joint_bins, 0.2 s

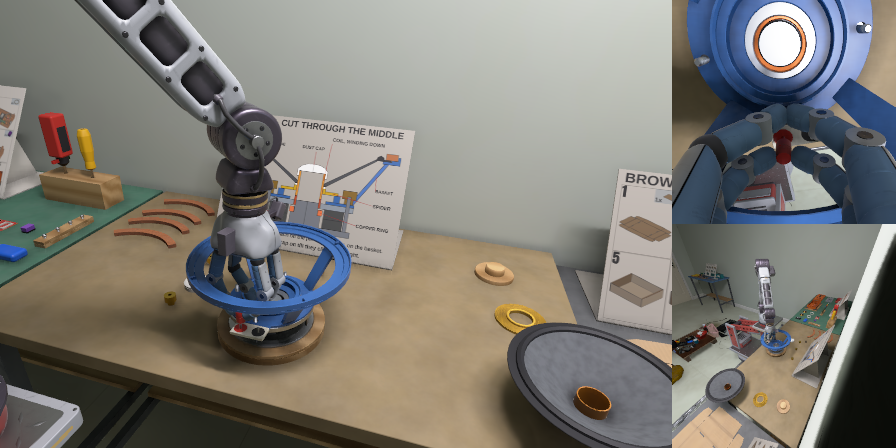R joints 46 13 128 -3 41 55, 574 -290 96, -5 1 -100, -16 -99 0, 0, tips 19 -4 146, 18 8 147, -18 12 146, -18 -14 146. Torso joints 330. Base. Camera 108 -533 488, 87 21 -45, 26 -96 5

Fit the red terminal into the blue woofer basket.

128 129 129 128 126 128 0 128 128 128 128 128 128 128 128 128 128 128 128 128 128 128 128
